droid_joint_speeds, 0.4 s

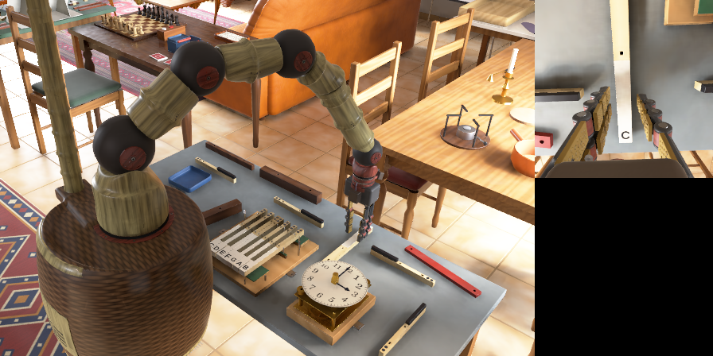R joints 11 51 29 67 1 33 160, 686 -127 49, 0 1 -100, -15 99 1, 38. Torso joints 342. Base. Camera -385 -969 1095, 54 64 -54, 77 -64 2

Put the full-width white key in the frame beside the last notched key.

[0.00, 0.05, 0.01, -0.03, 0.00, -0.03, 0.00, 0.72, 0.000, 0.000, 0.000, 0.000]
